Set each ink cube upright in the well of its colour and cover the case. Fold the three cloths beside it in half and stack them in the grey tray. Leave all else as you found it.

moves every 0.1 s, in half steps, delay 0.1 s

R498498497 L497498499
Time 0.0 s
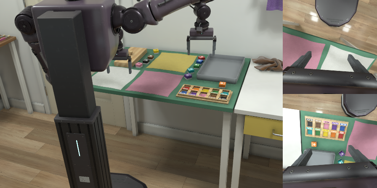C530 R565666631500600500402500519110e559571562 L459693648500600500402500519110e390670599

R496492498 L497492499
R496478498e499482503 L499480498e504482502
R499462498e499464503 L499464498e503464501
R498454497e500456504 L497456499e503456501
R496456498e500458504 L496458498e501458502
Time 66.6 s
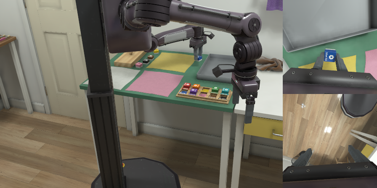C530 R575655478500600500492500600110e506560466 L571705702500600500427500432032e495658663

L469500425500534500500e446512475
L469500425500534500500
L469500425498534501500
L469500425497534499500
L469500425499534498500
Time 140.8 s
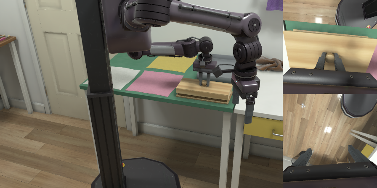C530 R575655478500600500492500600110e506560466 L569705620500600500408500540025e485660651

L498504501
L498504501
L498504501
L497504502
L497504502
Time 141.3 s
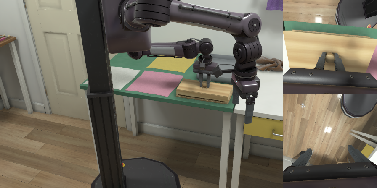C530 R575655478500600500492500600110e506560466 L569706620500600501408500540025e485660651

L498504501
L499502503
L499502503
L498504501
L498504501
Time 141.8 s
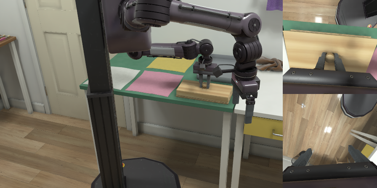C530 R575655478500600500492500600110e506560466 L569708620500600501408500540025e484660651

hold
hold
L498500501500500500520
hold
hold
hold
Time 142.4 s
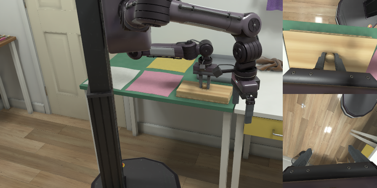C530 R575655478500600500492500600110e506560466 L569709620500600501408500540041e484660650

hold
hold
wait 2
R493506504 L497492502
R490514506 L497486502
R486522509 L498482501
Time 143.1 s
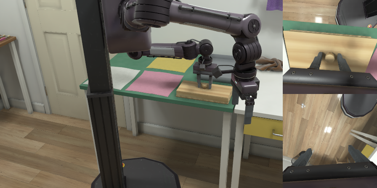C530 R574657478500600500492500600110e506560466 L569708620500600501408500540045e484660651

R485526510 L498480501
R479536511 L498474501
R475544513499500498460 L498468504497500499515
R472554515499500498460 L502468511497504499500
R468562517500500500460 L504472518500508500500
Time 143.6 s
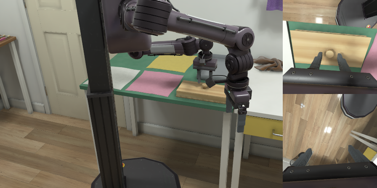C530 R569667481500600500492500600110e505565464 L569701621501600500408501540045e485660652

R464570522 L512482530500512500500
R464574522500500500460 L516490540500514500500
R463574521499500498466 L517494542500516500500
R462572519 L517494542500516500500
R465564520 L514494538500514500500
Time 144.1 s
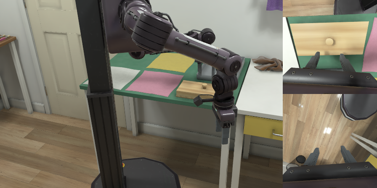C530 R560687486500600500492501600059e504575462 L573697630500600500414500552060e486660651

R470556516 L511494533500512500500
R476546515 L510496527500510500500
R480538513 L508498524500510500500
R484528508 L504498518500508500500
R487520506 L504496514
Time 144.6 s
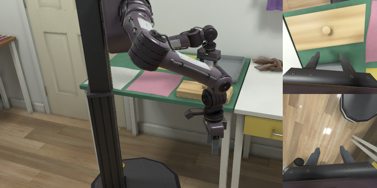C530 R554701490500600499492501600060e501588460 L576696637500600499420500561060e488660650

hold
R497500502
hold
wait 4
R494496501
hold
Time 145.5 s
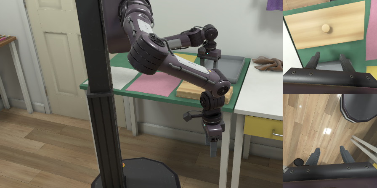C530 R553703490500600500492501600060e500590460 L577696639500600499421500561060e489660650

hold
hold
R498492501 L497494502
R498480501e497492499 L497482502e502482499
R498464501e496476500 L498466501e502464499
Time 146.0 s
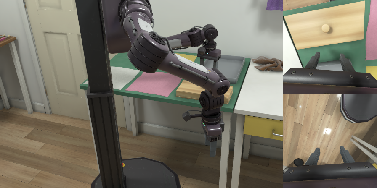C530 R553702490500600500492501600060e501588460 L576695639500600499421500561060e489659650

R496452500e500458500 L498454501e503456498
R497448502e503450501 L498450501e504458500
R497452502e502456499 L499452503e504458500
R498462501e493476500 L499464503e502458499
R497480499e490496499 L498482501e499470498
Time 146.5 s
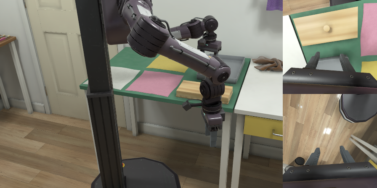C530 R553691491501600499492501600060e501576460 L577683639500600500421500561060e489649650

hold
hold
hold
hold
hold
